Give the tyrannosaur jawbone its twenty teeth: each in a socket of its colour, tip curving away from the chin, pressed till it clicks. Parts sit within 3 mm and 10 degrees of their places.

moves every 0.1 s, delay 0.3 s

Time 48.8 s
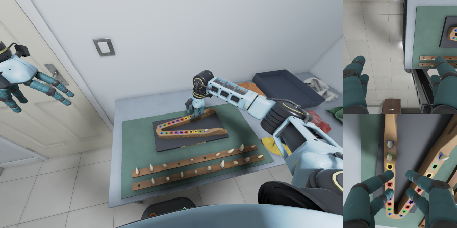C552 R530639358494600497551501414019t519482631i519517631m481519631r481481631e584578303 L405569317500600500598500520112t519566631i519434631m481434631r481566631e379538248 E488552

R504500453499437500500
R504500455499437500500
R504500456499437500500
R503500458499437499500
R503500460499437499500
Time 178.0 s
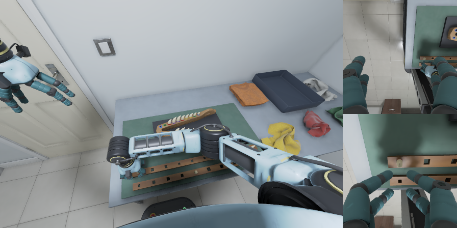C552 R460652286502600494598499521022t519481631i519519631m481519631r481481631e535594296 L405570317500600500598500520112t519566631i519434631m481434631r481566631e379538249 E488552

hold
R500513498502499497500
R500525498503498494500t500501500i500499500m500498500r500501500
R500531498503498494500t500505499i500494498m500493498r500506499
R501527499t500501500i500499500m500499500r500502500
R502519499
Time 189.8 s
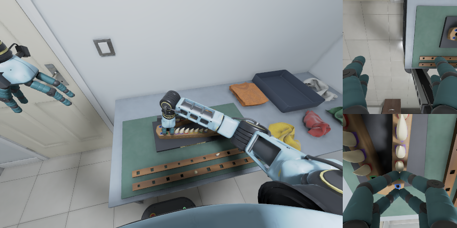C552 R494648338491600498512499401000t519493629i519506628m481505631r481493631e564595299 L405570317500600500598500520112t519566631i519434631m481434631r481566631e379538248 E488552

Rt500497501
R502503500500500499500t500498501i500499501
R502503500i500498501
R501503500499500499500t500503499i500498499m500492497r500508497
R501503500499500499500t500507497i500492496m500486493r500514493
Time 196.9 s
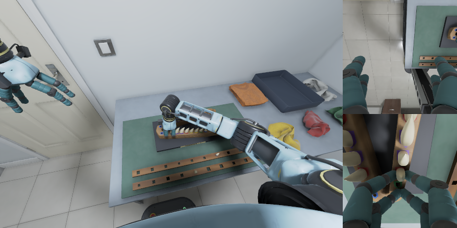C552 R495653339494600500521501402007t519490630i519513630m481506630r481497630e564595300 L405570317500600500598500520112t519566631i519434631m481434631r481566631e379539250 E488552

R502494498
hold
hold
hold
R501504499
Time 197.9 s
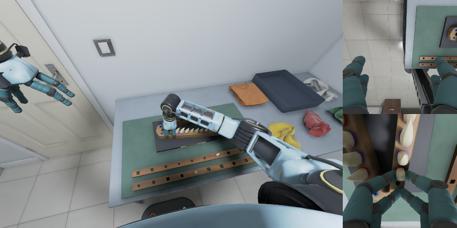C552 R496653338493600499521500402007t519490630i519513630m481506630r481497630e565595299 L405570317500600500598500520112t519566631i519434631m481434631r481566631e379539249 E488552

hold
hold
R503514498
R502515498
hold
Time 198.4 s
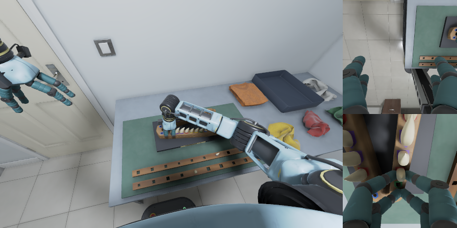C551 R495654339495600500521501402007t519490629i519513629m481506630r481497630e564595300 L405570317500600500598500520112t519566631i519434631m481434631r481566631e379539250 E488552

hold
hold
R502516497
R502517497
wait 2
R502517497
hold
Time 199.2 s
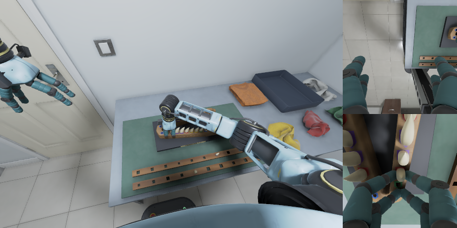C551 R495654339495600500521501402007t519490629i519513629m481506630r481497630e563595300 L405570317500600500598500520112t519566631i519434631m481434631r481566631e379539250 E488552

hold
R502505497
R502494497
R502491497
R501491498
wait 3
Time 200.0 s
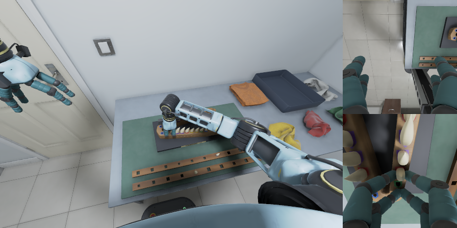C552 R496652338495600499521500402007t519490630i519513629m481506630r481497630e565594298 L405570317500600500598500520112t519566631i519434631m481434631r481566631e379538248 E488552

hold
hold
R500498498
hold
hold
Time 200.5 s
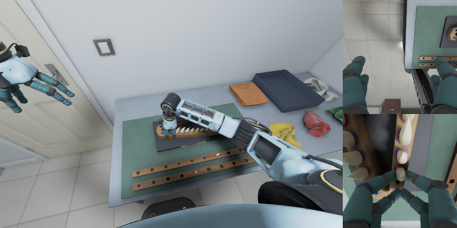C552 R496651338493600499521500402007t519490630i519513630m481506630r481497630e565594299 L405570316500600500598500520112t519566631i519434631m481434631r481566631e379538248 E488552

hold
R501498498
hold
R500498498
hold
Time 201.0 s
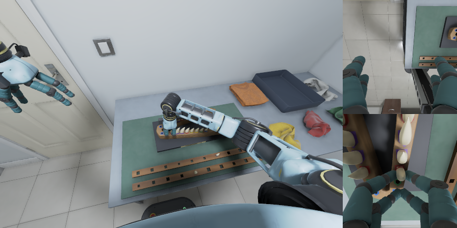C552 R496651337493600499521500402007t519490630i519513630m481506630r481497630e565594299 L405570316500600500598501520112t519566631i519434631m481434631r481566631e379538248 E488552

hold
R500495498
R500491498
R500488498
R501489499
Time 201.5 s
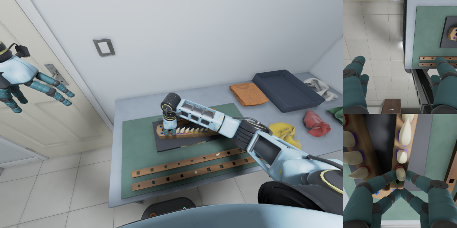C552 R496651337493600499521500402007t519490630i519513630m481506630r481497630e566594299 L405570316500600500598501520112t519566631i519434631m481434631r481566631e379538248 E488552

hold
hold
R501499500
hold
hold
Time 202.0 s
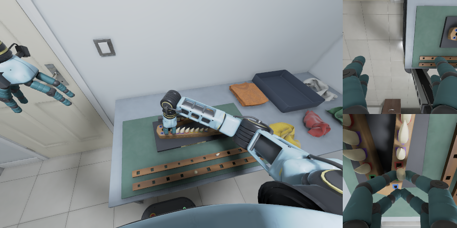C552 R496647338493600499521500402007t519490630i519513630m481506630r481497630e566593300 L405570317500600500598500520112t519566631i519434631m481434631r481566631e379538249 E488552

R501500499500497499500
R501500499500494498500i500468481
R502500499501490497500
R502500499502487496500
R502500499502485495500
R502500499502484495500
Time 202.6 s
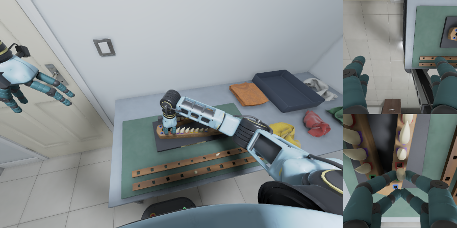C552 R496647338494600498524500403007t519490630i519513630m481506630r481497630e565593300 L405570317500600500598500520112t519566631i519434631m481434631r481566631e379538249 E488552

R502499499502486495500
R502500499502490497500
R502499500501494498500
hold
hold
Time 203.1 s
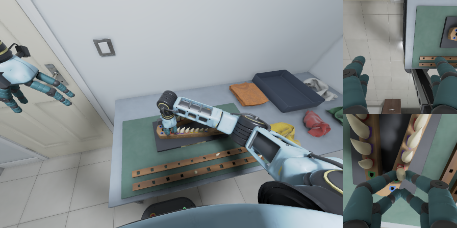C552 R496647337502600500544500410007t519490630i519513630m481506630r481497630e564591302 L405570317500600500598500520112t519566631i519434631m481434631r481566631e379538248 E488552

hold
R501501498502499501500
R501504498503497502500
R502507498
R502509499t500521489i499467480
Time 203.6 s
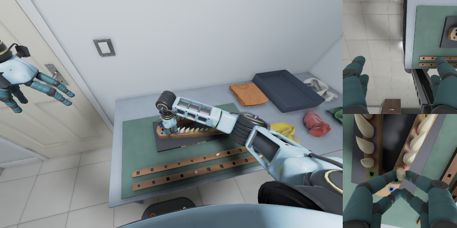C552 R497647338503600501549500413007t519490630i519513630m481506630r481497630e563591302 L405570317500600500598500520112t519566631i519434631m481434631r481566631e379538248 E488552

R501506499
Re497504497
hold
R501500499
hold
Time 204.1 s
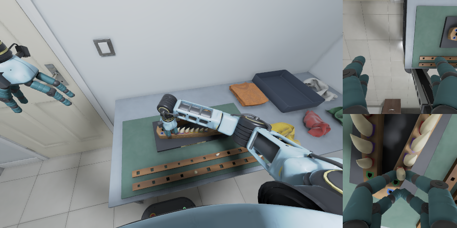C552 R497650337502600504551502414007t519490630i519513630m481506630r481497630e565592301 L405570317500600500598500520112t519566631i519434631m481434631r481566631e379538248 E488552

R501500499
R501503499
R501507499
R501511499
R502515499
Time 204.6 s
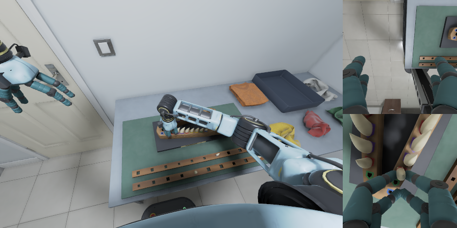C552 R497650337502600504551503414007t519490630i519513630m481506630r481497630e564593301 L405570317500600500598500520112t519566631i519434631m481434631r481566631e379539248 E488552

R502519500t500522488i500469482
R503521500
R503521500
R504519500
R504510501
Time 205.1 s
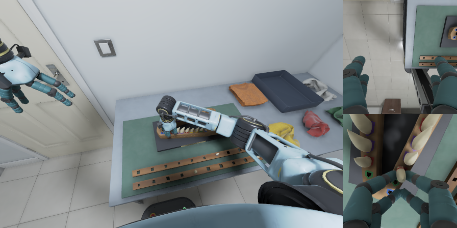C551 R496652339503600506551503414007t519491629i519514629m481506630r481497630e563593302 L405570317500600500598500520112t519566631i519434631m481434631r481566631e379539250 E488552

R505502501t500518492
R505500501
R504500500
hold
hold
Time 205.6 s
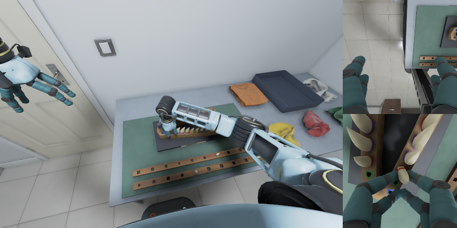C551 R496652339503600505551503414007t519493627i519516630m481506630r481497630e564593302 L405570317500600500598500520112t519566631i519434631m481434631r481566631e379539250 E488552

hold
hold
hold
R503508499
R503513499t500520490
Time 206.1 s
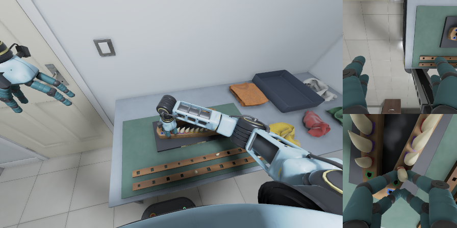C552 R496651338502600504551503414007t519492629i519515630m481506630r481497630e564593301 L405570317500600500598500520112t519566631i519434631m481434631r481566631e379539249 E488552

R503518499
R504522500
R505522500
R505521501
hold
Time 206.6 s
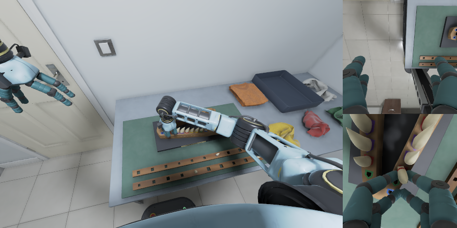C551 R496652339502600505551503414007t519492628i519515630m481506630r481497630e564593302 L405570317500600500598500520112t519566631i519434631m481434631r481566631e379539250 E488552

hold
Rt500515494i500463479
R508513502
R508505502
R508497502
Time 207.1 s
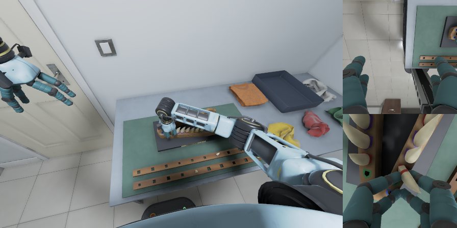C551 R496654339503600506551503414006t518497625i519519631m481506630r481497630e563593302 L405570318500600500598500520112t519566631i519434631m481434631r481566631e380539251 E488552

R507495502
R506497501
hold
Rt500519490i500465480
hold
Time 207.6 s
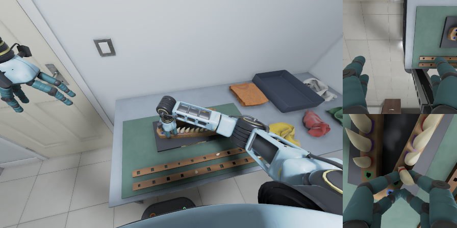C552 R497652338503600504551502414007t518494628i519517631m481506630r481497630e564593301 L405570317500600500598500520112t519566631i519434631m481434631r481566631e379538249 E488552

hold
hold
R501499499
R501498499
hold
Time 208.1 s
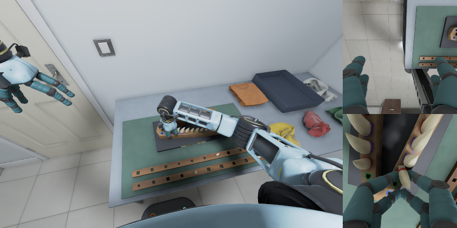C552 R497652337502600504551502414007t518494628i519517631m481506630r481497630e564593301 L405570317500600500598500520112t519566631i519434631m481434631r481566631e379538249 E488552

hold
Rt500519489i500466481
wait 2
R501499499
R501498499
hold
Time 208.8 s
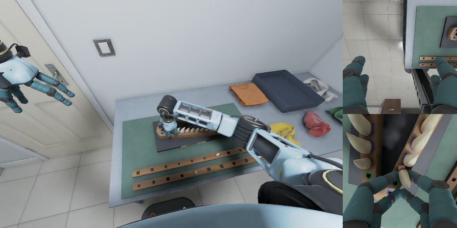C552 R497651337502600504551503414007t518494628i519517631m481506630r481497630e564593301 L405570317500600500598500520112t519566631i519434631m481434631r481566631e379539248 E488552

hold
hold
R501496500t500520488
R501493500
R501490499
R501490499
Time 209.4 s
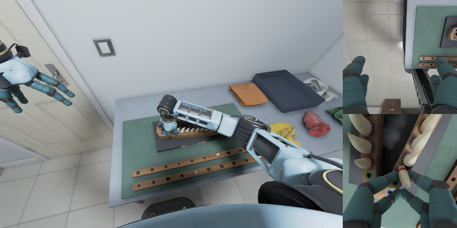C552 R497651337502600504551503414007t518494628i519517631m481506630r481497630e564593301 L405570317500600500598500520112t519566631i519434631m481434631r481566631e379539248 E488552

hold
hold
R501499499
hold
hold
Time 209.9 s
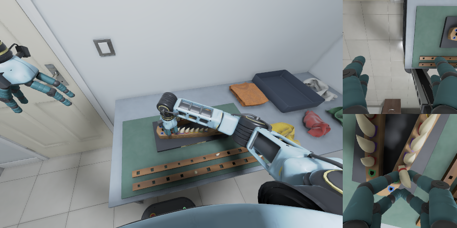C552 R497648337502600504551503414007t518494628i519517631m481506630r481497630e565592301 L405570317500600500598500520112t519566631i519434631m481434631r481566631e379539248 E488552

R493494484501498500500
R483490466501496500500i500466482
R471496445502493500500
R463508430502491501500
R459526422503490501500
R459538421503490502500
R464538431502491502500
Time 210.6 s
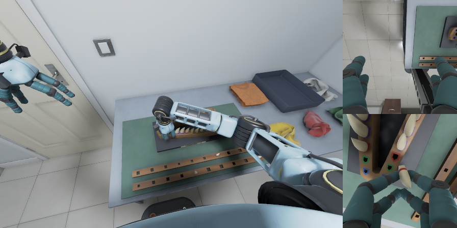C552 R491645328502600506555504416007t518494628i519517632m481506630r481497630e563593300 L405570317500600500598501520112t519566631i519434631m481434631r481566631e379538248 E488552

R472530444501493502500e476519478
R484517465501495501500
R493508483
R499502495500499501500
hold
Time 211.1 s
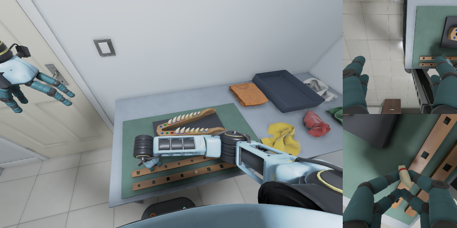C552 R476658300499600510565508424007t518494628i519517632m481506630r481497630e552602292 L405570317500600500598500520112t519566631i519434631m481434631r481566631e379539249 E488552

hold
hold
hold
R501501500
R501502500499500499500t500520487
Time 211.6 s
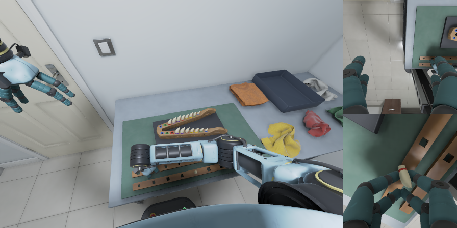C552 R473661293498599510567509426007t518494628i519517632m481506630r481497630e550604290 L405570317500600500598500520112t519566631i519434631m481434631r481566631e379538249 E488552

R500503500
R500503499
hold
hold
R500504499
R500507498
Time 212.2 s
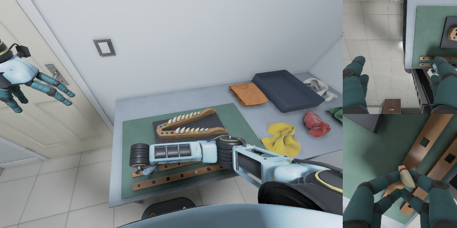C552 R473662294499600509567507426007t518495627i519518632m481506630r481497630e550604290 L405570317500600500598500520112t519566631i519434631m481434631r481566631e379538249 E488552

R500506498
hold
hold
hold
R501502500
